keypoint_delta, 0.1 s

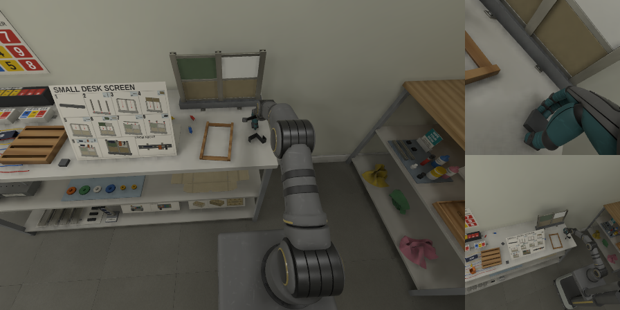R 108 681 683, 0 100 0, -5 0 100, 36, tips 13 16 105, 18 64 105, 3 64 105. Base. Camera 694, 0 81 59, 100 0 0

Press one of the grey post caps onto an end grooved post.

R500500500500500508501500491t500505500i500495500m500495500 B500500500
